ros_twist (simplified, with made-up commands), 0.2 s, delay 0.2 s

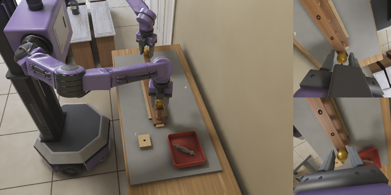R 568 -315 141, 0 0 -100, 99 -14 0, 46. L 522 33 141, 0 0 -100, -85 53 0, 46. Base. Camera 487 -1022 988, 2 66 -75, 100 -3 0

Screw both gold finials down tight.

right_twist: {linear: {x: -0.001, y: -0.003, z: -0.004}, angular: {x: 0.01, y: 0.00, z: 1.09}}
right_gripper: {position: 0.046}
left_twist: {linear: {x: 0.001, y: -0.002, z: -0.001}, angular: {x: 0.00, y: 0.00, z: 1.09}}
left_gripper: {position: 0.046}
cmd_vel: {linear: {x: 0.000, y: 0.000}, angular: {z: 0.00}}
